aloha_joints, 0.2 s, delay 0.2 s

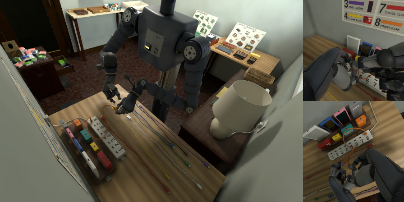R joints 24 27 -48 129 35 -92 129, 388 5 248, -5 82 -58, 54 -46 -70, 15, tips 15 26 125, 15 67 126, 6 44 74, -10 40 66, -22 39 60. L joints 0 18 -57 123 -45 -81 117, 413 33 190, 56 -42 -72, -69 -71 -12, 3, tips 18 -34 106, 18 -58 108, 7 -45 63, -10 -43 56, -22 -42 51. Torso joints 886. Base. Camera 708 497 856, -56 -42 -72, -69 71 12
[-0.007, 0.320, -1.003, 2.141, -0.778, -1.406, 2.037, 0.03, 0.018, -0.034, 0.106, 0.018, -0.058, 0.108, 0.007, -0.045, 0.063, -0.010, -0.043, 0.056, -0.022, -0.042, 0.051, 0.426, 0.466, -0.842, 2.257, 0.612, -1.609, 2.258, 0.15, 0.015, 0.026, 0.125, 0.015, 0.067, 0.126, 0.006, 0.044, 0.074, -0.010, 0.040, 0.066, -0.022, 0.039, 0.060, 0.886, 0.000, 0.000, 0.000]

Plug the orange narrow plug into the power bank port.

[-0.006, 0.320, -1.003, 2.141, -0.778, -1.406, 2.037, 0.00, 0.018, -0.039, 0.104, 0.020, -0.050, 0.104, 0.007, -0.045, 0.064, -0.011, -0.044, 0.055, -0.022, -0.042, 0.051, 0.361, 0.469, -0.841, 2.172, 0.561, -1.475, 2.241, 0.15, 0.015, 0.026, 0.125, 0.015, 0.068, 0.126, 0.006, 0.044, 0.074, -0.010, 0.040, 0.067, -0.022, 0.039, 0.060, 0.886, 0.000, 0.000, 0.000]
